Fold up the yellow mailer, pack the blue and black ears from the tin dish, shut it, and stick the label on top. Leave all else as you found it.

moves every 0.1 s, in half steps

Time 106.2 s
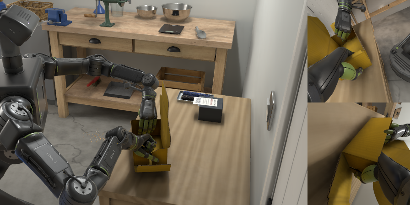C528 R508706532577563494496515599000t513538624i517550625m506546563r490543556l478542551e453672438 L492709583481598490491509599006t515457622i521436624m504435624r488437621l473434609e436658643

L497496494490502532500t501493497i500501499
L497504496492502527500t502491497i500502500m500501500
L497516496495502519500t503490497i500501500r500501500
L500528498t503490497
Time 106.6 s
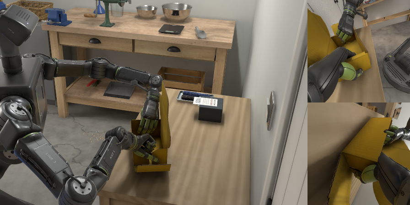C528 R508706532578563494496515599000t513538624i517550625m506546563r490543556l478542551e454672439 L491708582467593485491513599009t514459623i521437624m504435624r488437621l473433609e440659638

L500538498i500502500m500500501
L498546498r500501500e508514483
L496546499t501491497i500501500m500499500
hold
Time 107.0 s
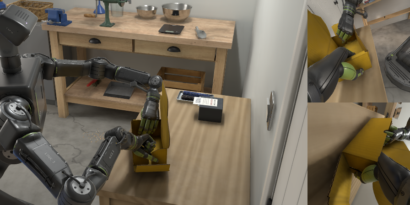C528 R507706531578563493496515599000t513538624i517550625m506546563r490543556l478542551e454672439 L492709582471594485492514599009t516460624i521438624m504435625r488438621l472433609e440659638

hold
hold
hold
hold
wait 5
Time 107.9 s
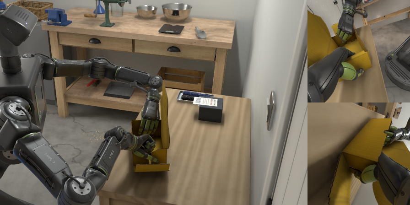C528 R507706531578563493496515599000t514538624i517550625m506546563r490543556l478542551e453672439 L493709582471595485493514599009t516460624i521437624m504434624r488438621l472433609e440659638

L492526499501498522500t500495499
L492508499501500522500t501500500l501500500
L493492497505500521500t501501500i500498500m500499500r500498500l500498500
L493482497511498517500m500502500
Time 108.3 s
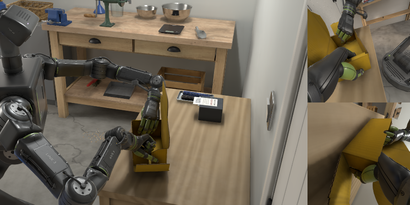C528 R508706531578563494496515599000t514538624i517550625m506546563r490543556l478542551e453672438 L492707582465593488492510599012t516462624i521436624m504434624r488437621l472433609e441658637

L495484497i500499500m500504500l500499500
L498490498l500502500
Lm500503500r500501500
Lt500499499i500503500m500503499
